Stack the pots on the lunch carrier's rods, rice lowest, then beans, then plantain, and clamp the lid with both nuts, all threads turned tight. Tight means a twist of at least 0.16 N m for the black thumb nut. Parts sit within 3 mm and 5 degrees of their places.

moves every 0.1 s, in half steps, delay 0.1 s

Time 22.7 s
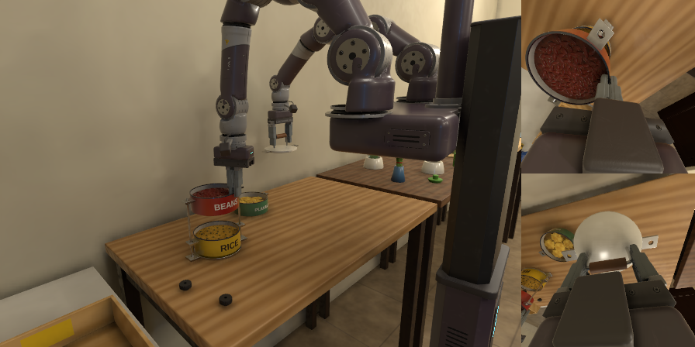C516 R519560570500600500576500565077e560460532 L481574454498600500594502466004e497449444

L502506499
L500504500
hold
hold
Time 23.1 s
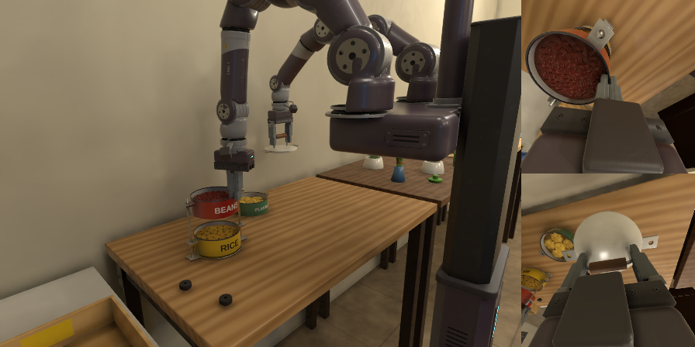C516 R519560570500600500576500565077e560460532 L481577454498600500594502466004e496451445

hold
L502504499
L502518499
L501534497
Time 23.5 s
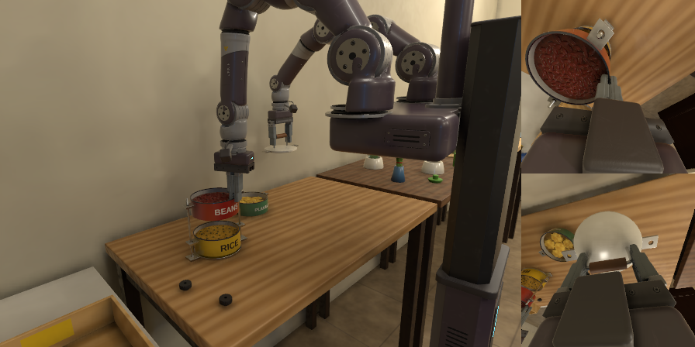C516 R519560570500600500576500565077e560460532 L481579454498600500594502466004e495453445

L499546498
L502544499
L500536500
L502522499
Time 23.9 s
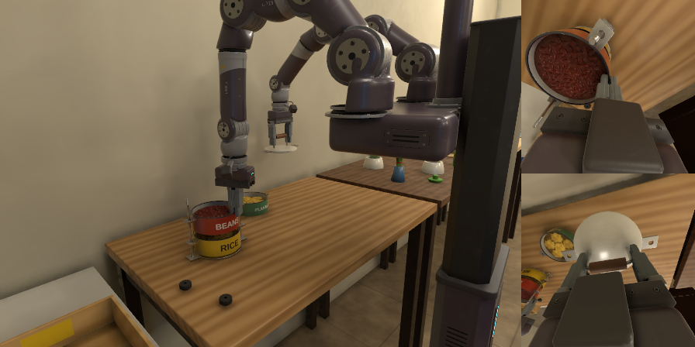C516 R519560570500600500576500565077e560460532 L481591454499600500594501466004e492463447

L500510500
L500500500
hold
hold
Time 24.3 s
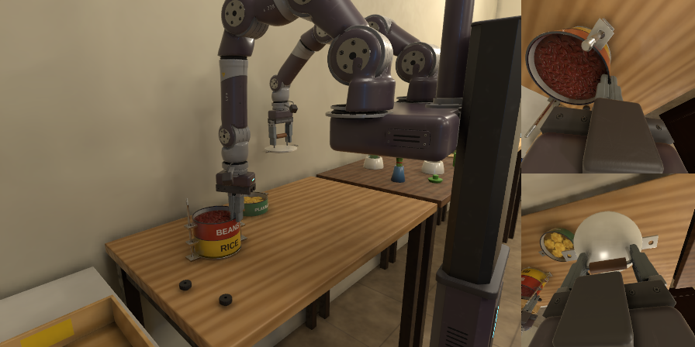C516 R519560570500600500576500565077e560460532 L481591454498600501594502466004e493465447

L499498498499500498522
L499494498
L500484500
L503470501
